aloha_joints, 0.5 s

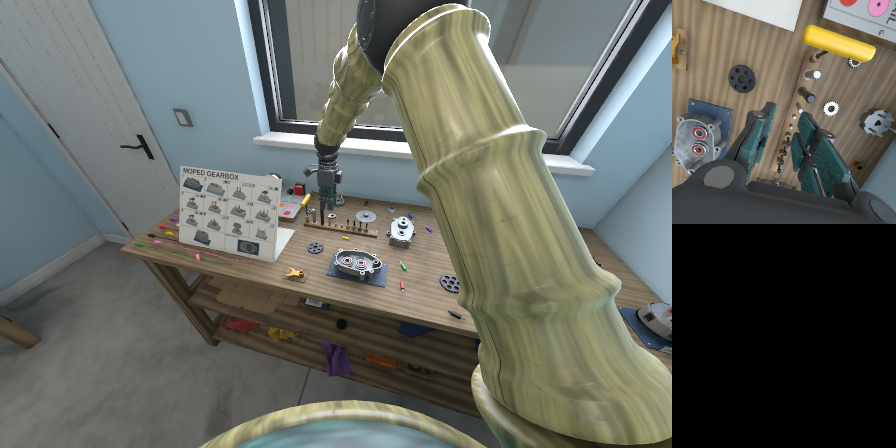R joints 135 -9 5 82 5 -53 120, 857 -72 153, 0 1 -100, 92 -38 -1, 31. Torso joints 618. Base. Camera 136 -11 618, 78 -10 -62, -13 -99 0
[2.362, -0.163, 0.090, 1.426, 0.080, -0.927, 2.097, 0.28, 0.618, 0.000, 0.000, 0.000]

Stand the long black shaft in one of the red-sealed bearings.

[2.304, -0.165, 0.089, 1.291, 0.066, -0.996, 2.113, 0.28, 0.618, 0.000, 0.000, 0.000]
